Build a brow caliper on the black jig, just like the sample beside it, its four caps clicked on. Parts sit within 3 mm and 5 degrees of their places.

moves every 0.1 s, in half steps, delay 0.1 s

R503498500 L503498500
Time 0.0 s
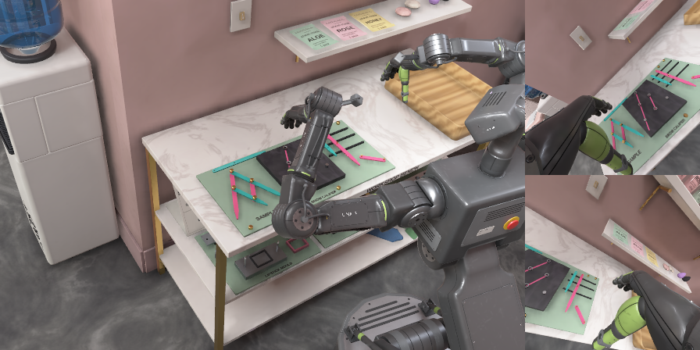C544 R615739600501600500463500593096t515488623i521606624m504606625r487607622l472604602e698706598 L546749551500600500537500407096t515512623i521394624m504394625r487393622l472396602e535743468

Rm500498500
Ri498500500m500481499r500489501l500498501
Ri496500500m500456485r500458494l502476507
Ri495500500m502445462r502437467l506446496
Rm502458456r503449447l507439468
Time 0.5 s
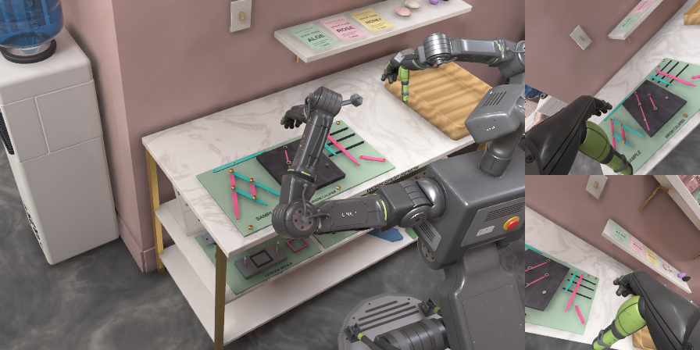C544 R615739601501600500463500593086t515488623i518605624m504573618r487578620l473590608e698706598 L546749551500600500537500407096t515512623i521394624m504394625r487393622l472396602e535743468

Ri498500500m502482468r502476456l505461455
Rr501496479l501489465
Rm500499494l500501483
Rm500500496r500500498
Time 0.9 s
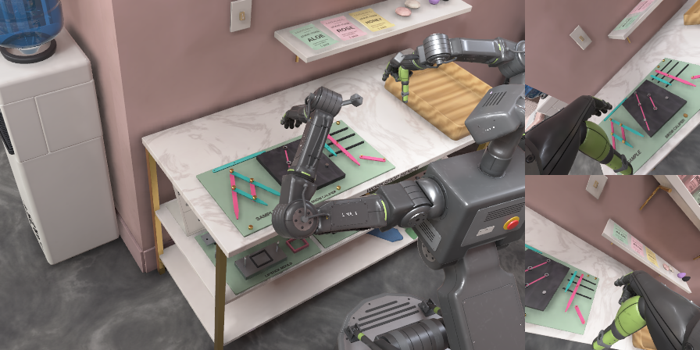C544 R615739601501600500463500593072t515488623i516605624m506544578r490539570l478539563e698706598 L546749551500600500537500407096t515512623i521394624m504394625r487393622l472396602e535743468

R502494499r500501496l501500497 L502492499
R502480499e497482500 L502478499e500484500
R503462498r500500498e499464498 L503460500e500466500
R504450499r500500499e499454498 L503450500e500454500
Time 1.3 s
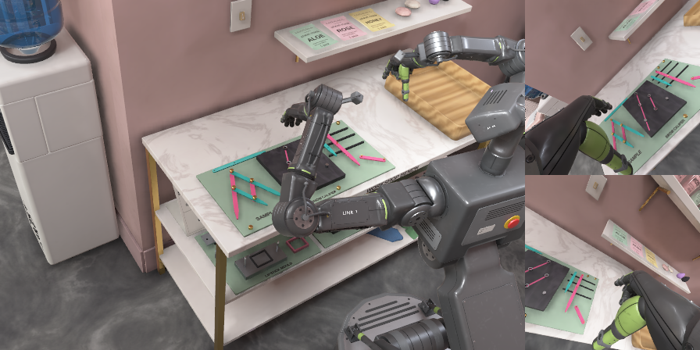C544 R615734600501600500463500593072t515488623i516605624m506544575r490540567l479539560e698702597 L546745551500600500537500407096t515512623i521394624m504394625r487393622l472396602e536739468

R503448500e498454497 L504448499e502454499
R503452500e498456497 L503452500e500458500
R502462499e498462501 L502462499e498466501
R502478499e499470506 L502476499e497482500
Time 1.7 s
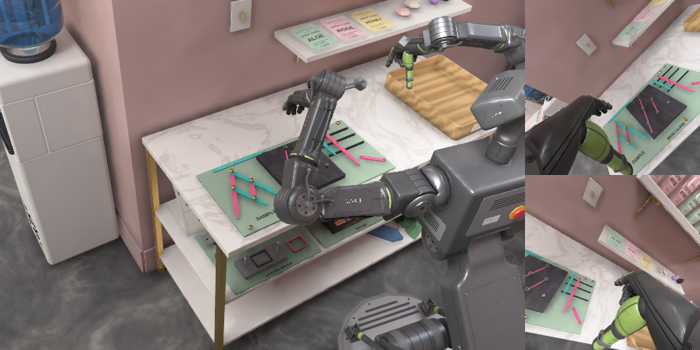C544 R615725600501600500463500593072t515488623i516605624m506544575r490540567l479539560e698693597 L546735551500600500537500407096t515512623i521394624m504394625r487393622l472396602e536729468

hold
hold
hold
hold
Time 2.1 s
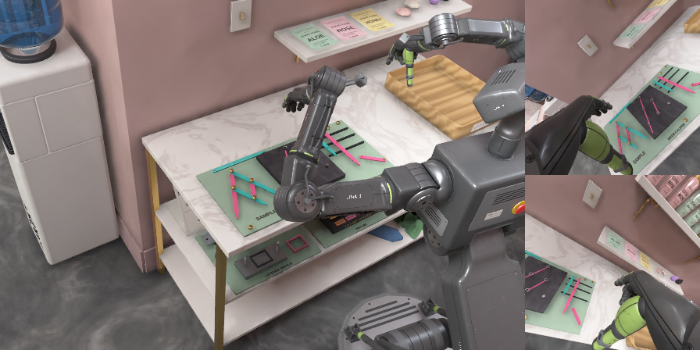C544 R615724600501600500463500593072t515488623i516605624m506544575r490540567l479539560e698691598 L545734551500600500537500407096t515512623i521394624m504394625r487393622l472396602e535728468

R504496499
B500502502
B501508508
B503517516
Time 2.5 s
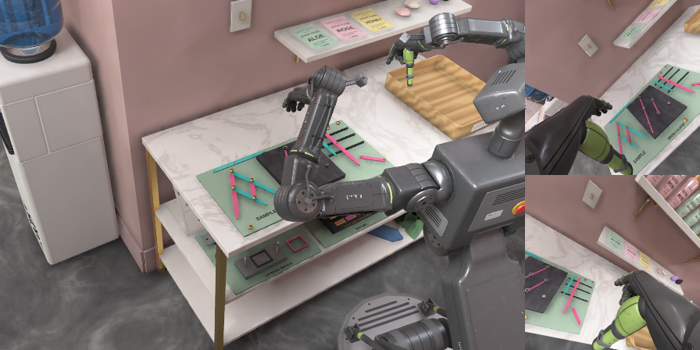C544 R614724600500600500462500593072t515488623i516605624m506544575r490540567l479539560e696691598 L545734550499600500538500407096t515512623i521394624m504394625r487393622l472396602e534728466

B504526525
B505535533
B505542540
B505547546
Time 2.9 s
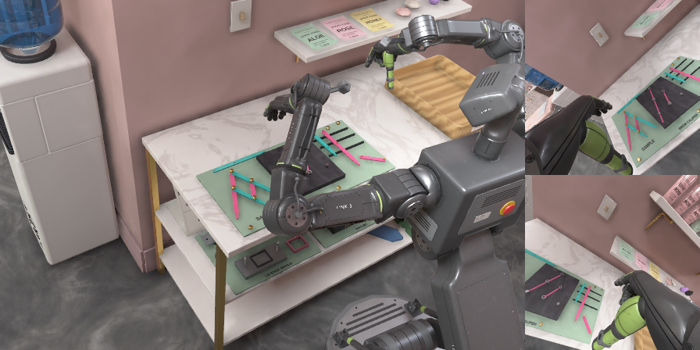C544 R591724591500600500454500589072t515488623i516605624m506544575r490540567l479539560e673691597 L527734535499600500546500411096t515512623i521394624m504394625r487393622l472396602e525728451

B506552551
B506555554
B506557555
B506557555
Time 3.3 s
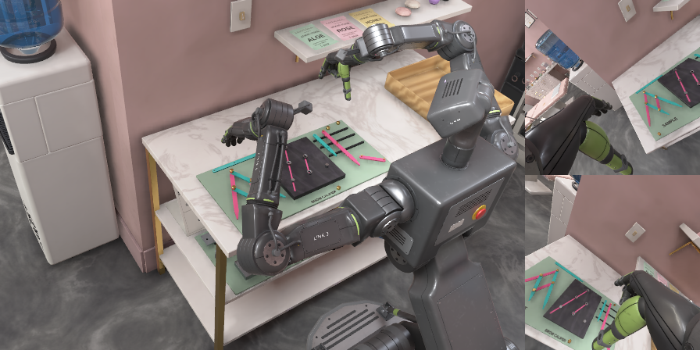C544 R556724571501600500440500580072t515488623i516605624m506544575r490540567l479539560e636691590 L501734505500600500560500420096t515512623i521394624m504394625r487393622l472396602e513728423

B506556554
B506553552
B506549548
B506544543
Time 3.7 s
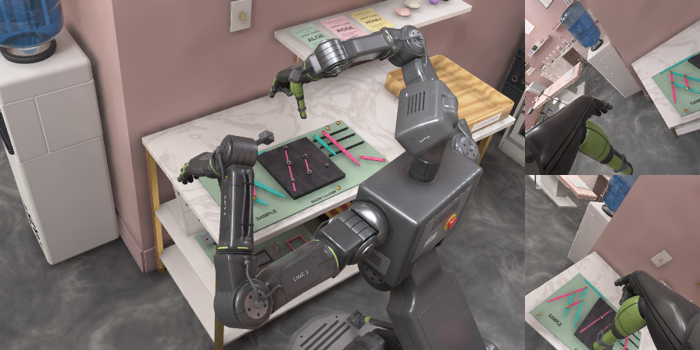C544 R525724546501600500428500570072t515488623i516605624m506544575r490540567l479539560e602691578 L481734473500600500572500430096t515512623i521394624m504394625r487393622l472396602e506728393

B505538536
B504530529
B503522521
B502512513
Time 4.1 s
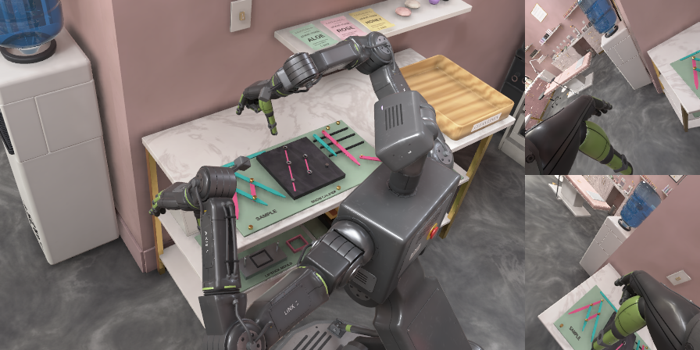C544 R508724530501600500422500563072t515488623i516605624m506544575r490540567l479539560e582691568 L471734452500600500578500437096t515512623i521394624m504394625r487393622l472396602e503727375

hold
hold
hold
hold
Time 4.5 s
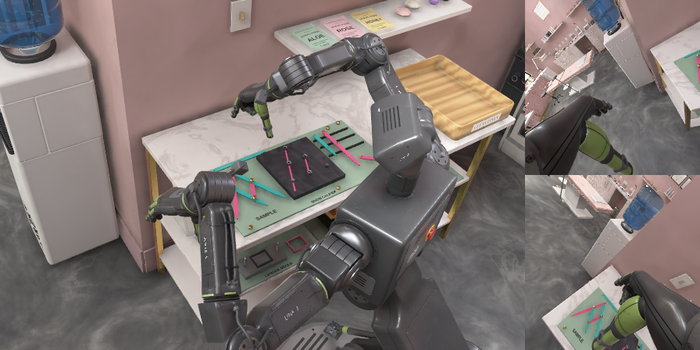C544 R508724530500600500422500562072t515488623i516605624m506544575r490540567l479539560e581691568 L472734452499600500578500438096t515512623i521394624m504394625r487393622l472396602e504727374

hold
hold
hold
hold
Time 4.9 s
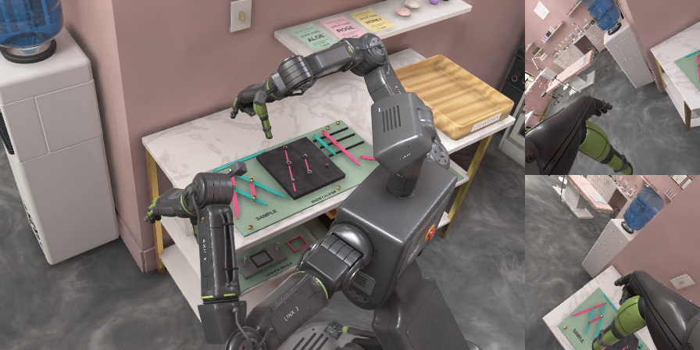C544 R507724528501600500422500562072t515488623i516605624m506544575r490540567l479539560e580691567 L471734451500600500578500438096t515512623i521394624m504394625r487393622l472396602e503728374

hold
E491500
E469499
E439499
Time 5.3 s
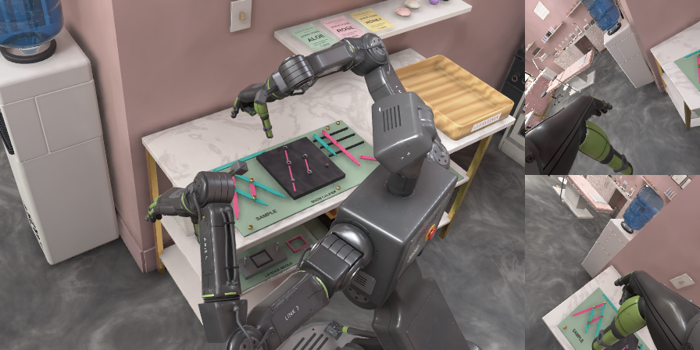C544 R507724529501600500422500562072t515488623i516605624m506544575r490540567l479539560e580691567 L471734451500600500578500438096t515512623i521394624m504394625r487393622l472396602e503728374

R502498500 L502498500 E406498
E378498
E357498
E345498
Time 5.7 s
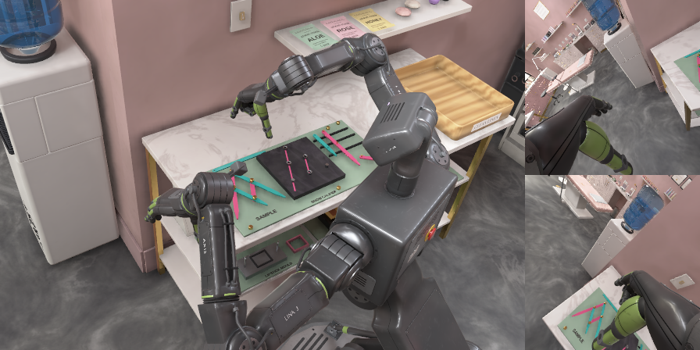C544 R507724529501600500422500562072t515488623i516605624m506544575r490540567l479539560e580691567 L471734451500600500578500438096t515512623i521394624m504394625r487393622l472396602e503728374

E344497
E352497
E370498
E396498
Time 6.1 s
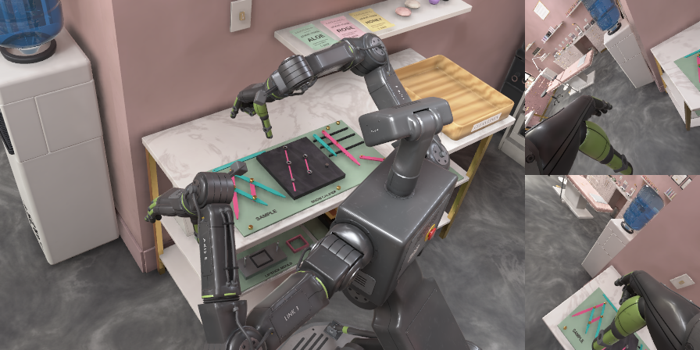C544 R507724529501600500422500562072t515488623i516605624m506544575r490540567l479539560e580691567 L471734451500600500578500438096t515512623i521394624m504394625r487393622l472396602e503728374

E428499
hold
hold
hold
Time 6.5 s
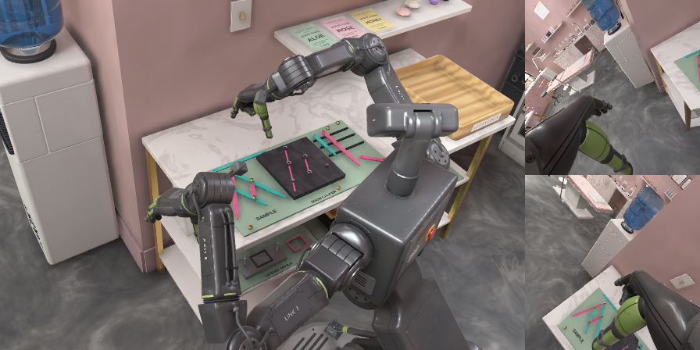C544 R507724529501600500422500562072t515488623i516605624m506544575r490540567l479539560e580691567 L471734451500600500578500438096t515512623i521394624m504394625r487393622l472396602e503728374

hold
hold
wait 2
R515500515t500510501i500490501
R526500528t500512501i500489501
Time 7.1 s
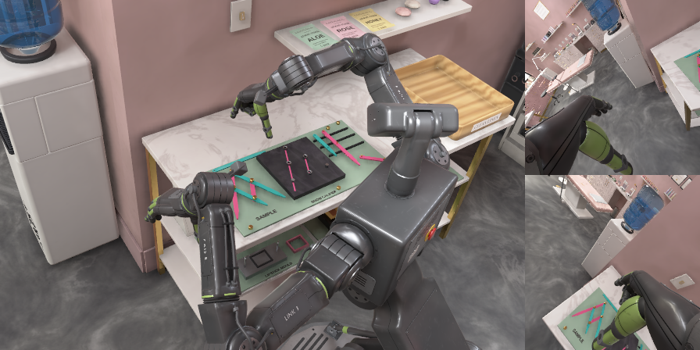C544 R508724530501600500422500562069t515490624i516603625m506544575r490540567l479539560e581691568 L471734451500600500578500438096t515512623i521394624m504394625r487393622l472396602e503728374

R523500522t500513501i500486501
Rt500512500i500487500
Rt500513500i500487500
Rt500512500i500488500
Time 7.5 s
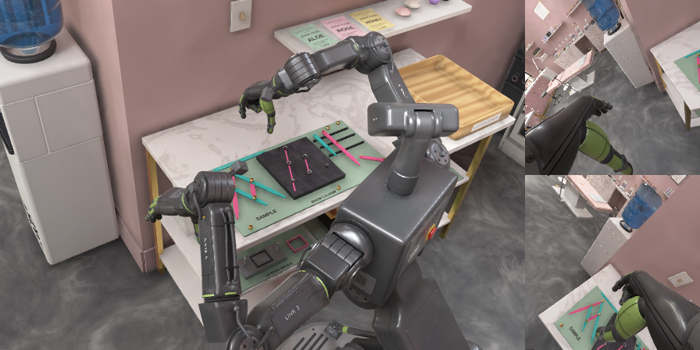C544 R510724532501600500422500562042t515507624i516584625m506544575r490540567l479539560e583692571 L471734451500600500578500438096t515512623i521394624m504394625r487393622l472396602e503728374

R502498500t500512500i500488500
Rt500511500i500488500
R506496504t500509500i500488500
R508496505t500509500i499496500
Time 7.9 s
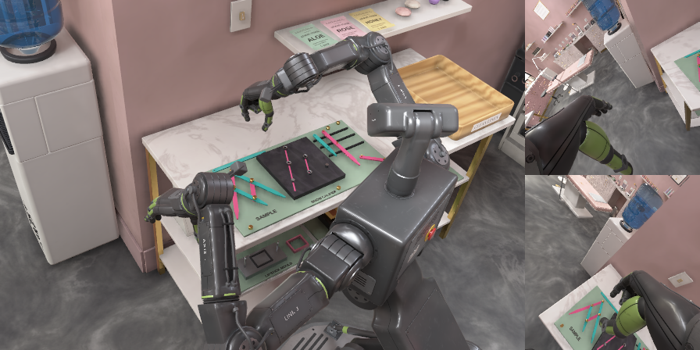C544 R510724533501600500422500562022t515520624i516570625m506544575r490540567l479539560e583692571 L471734451500600500578500438096t515512623i521394624m504394625r487393622l472396602e503728374

Rt500507500i499496500
Rt500504499i500493499m500500499r500500499l500500499
Rt500501500i500498500m500499500
Rt500506499i501493499m500500499
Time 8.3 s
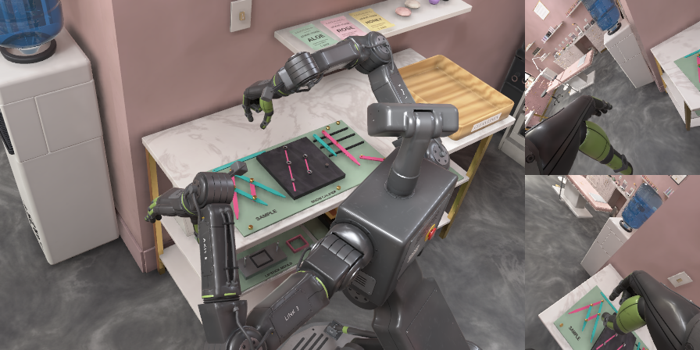C544 R511724533501600500422500562012t515527624i515564625m506544574r490540566l479539559e584692571 L471734451500600500578500438096t515512623i521394624m504394625r487393622l472396602e503728374

Rt500501500i500499500m500500501
R504500498496500500500i500502500
R505506492490500499500
R505512488482498499500e501510510
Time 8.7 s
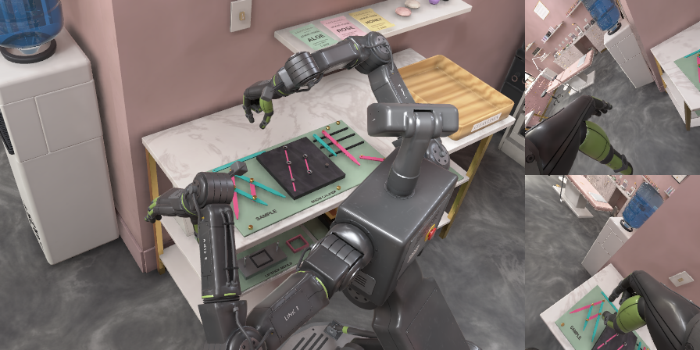C544 R511725532501600497422503562011t515528624i516565625m506544575r490540566l479539559e584692572 L471734451500600500578500438096t515512623i521394624m504394625r487393622l472396602e503728374

R507516482472498498500m500500499e505514516
R510520475464500498500e507518520
R512520467454500497500e508526525
R515518459446502494500e510532529
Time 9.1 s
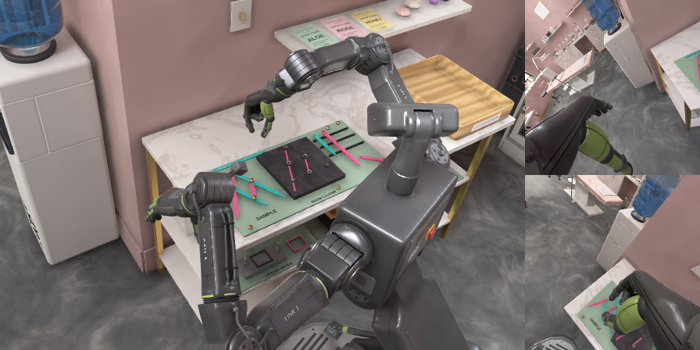C544 R512729525503596471422520559012t515528624i516566625m506544574r490540566l479539559e586697576 L471734451500600500578500438096t515512623i521394624m504394625r487393622l472396602e503728374

R517512455438504492500e512536533
R521502451430508491500e516542537
R523490453423512489500e521548539
R525474458415516484500e527552540
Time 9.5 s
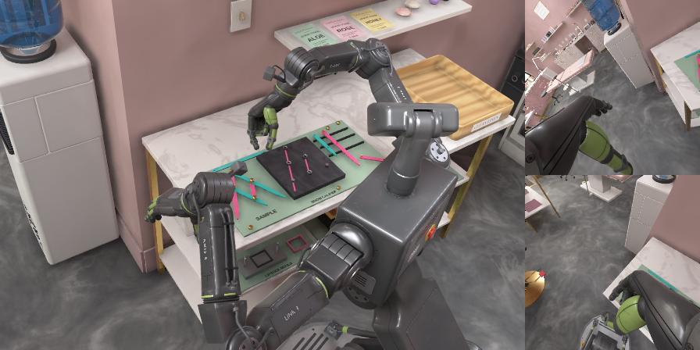C544 R516729513506569428427552545012t515528624i516566625m506544574r490540566l479539559e589705584 L471734451500600500578500438096t515512623i521394624m504394625r487393622l472396602e503728374

R522458465409520480500e530556538
R518442477403524476500e536560538
R512430497398528471500e542562537
R507422522394530465500e544564533
